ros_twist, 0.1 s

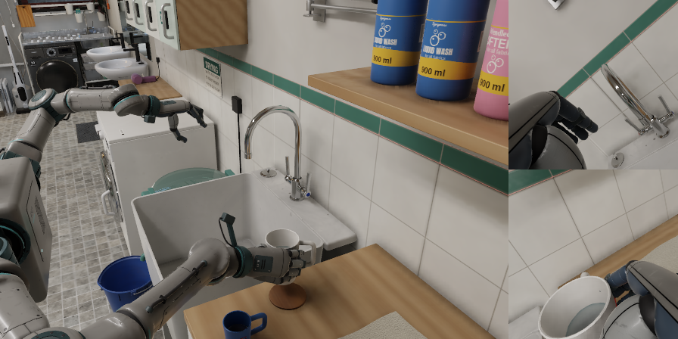R 643 -204 1002, 55 68 -49, 77 -64 -2, 70, tips 14 5 123, 21 91 122, 4 89 123, -13 86 119, -28 86 105. L 554 238 1171, 44 11 -89, -87 -18 -45, 60, tips 15 -10 122, 21 -85 123, 4 -85 123, -12 -86 120, -27 -87 105. Camera 310 -896 1593, 32 84 -44, 93 -37 -3

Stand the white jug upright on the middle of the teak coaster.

right_twist: {linear: {x: -0.007, y: -0.056, z: -0.085}, angular: {x: 0.00, y: 0.00, z: 0.00}}
right_gripper: {position: 0.055}
right_thumb: {thumb_x: 0.000, thumb_y: 0.000, thumb_z: 0.000}
right_index: {index_x: 0.000, index_y: 0.000, index_z: 0.000}
right_middle: {middle_x: 0.000, middle_y: 0.000, middle_z: 0.000}
right_ring: {ring_x: 0.000, ring_y: 0.000, ring_z: 0.000}
right_little: {little_x: 0.000, little_y: 0.000, little_z: 0.000}
left_twist: {linear: {x: 0.000, y: 0.000, z: 0.000}, angular: {x: 0.00, y: 0.00, z: 0.00}}
left_gripper: {position: 0.060}
left_thumb: {thumb_x: 0.000, thumb_y: 0.000, thumb_z: 0.000}
left_index: {index_x: 0.000, index_y: 0.000, index_z: 0.000}
left_middle: {middle_x: 0.000, middle_y: 0.000, middle_z: 0.000}
left_ring: {ring_x: 0.000, ring_y: 0.000, ring_z: 0.000}
left_little: {little_x: 0.000, little_y: 0.000, little_z: 0.000}
